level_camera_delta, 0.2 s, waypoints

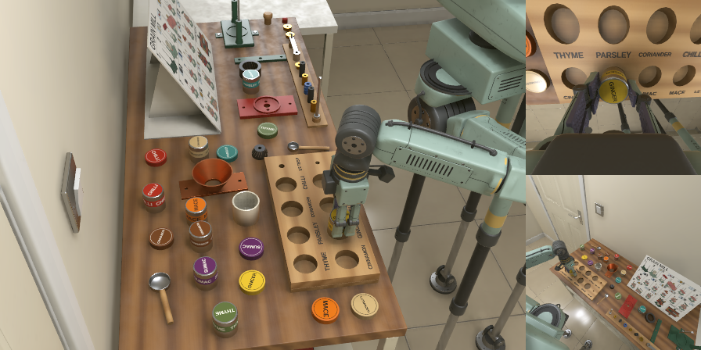R 165 889 795, -1 100 8, -14 -9 99, 44. Base. Camera 1817, 1 70 72, 100 -1 0

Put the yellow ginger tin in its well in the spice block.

R499504502493500499491 B500500500
